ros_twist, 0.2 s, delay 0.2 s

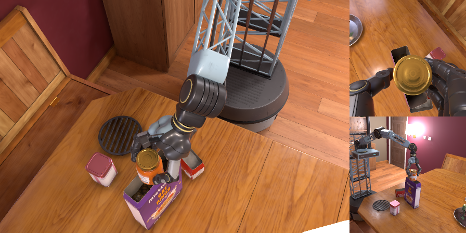R 1073 22 1124, 42 -32 -85, -57 -82 3, 63, tips 0 -39 175, 30 39 178, 0 47 178, -30 39 177. Camera 1348 265 1962, -45 -26 -85, -45 89 -4

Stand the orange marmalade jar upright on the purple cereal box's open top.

twist: {linear: {x: 0.000, y: 0.000, z: 0.000}, angular: {x: 0.00, y: 0.00, z: 0.00}}
gripper: {position: 0.063}
thumb: {thumb_x: 0.000, thumb_y: -0.086, thumb_z: 0.015}
index: {index_x: 0.000, index_y: 0.040, index_z: 0.005}
middle: {middle_x: 0.000, middle_y: 0.060, middle_z: 0.005}
ring: {ring_x: 0.000, ring_y: 0.046, ring_z: 0.005}
